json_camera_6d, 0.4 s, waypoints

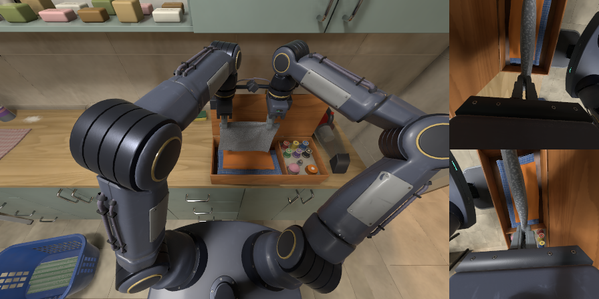R 163 -93 553, 0 61 80, 7 -79 60, 6. L -1 -93 553, 0 61 79, 0 79 -61, 5. Base. Head 0 53. Camera 651, 0 -61 -80
{"right": {"position": [0.163, -0.093, 0.553], "rotation": [-0.997, -0.060, 0.042, 0.073, -0.793, 0.605], "gripper": 0.006}, "left": {"position": [-0.001, -0.093, 0.553], "rotation": [1.000, 0.000, 0.000, 0.000, 0.795, -0.607], "gripper": 0.005}, "base": [0.000, 0.000, 0.000], "head": [0.001, 0.919]}

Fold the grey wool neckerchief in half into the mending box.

{"right": {"position": [0.186, -0.092, 0.553], "rotation": [-0.997, -0.056, 0.046, 0.072, -0.792, 0.606], "gripper": 0.004}, "left": {"position": [0.021, -0.093, 0.553], "rotation": [1.000, -0.004, -0.004, 0.001, 0.795, -0.607], "gripper": 0.004}, "base": [0.000, 0.000, 0.000], "head": [0.002, 0.919]}
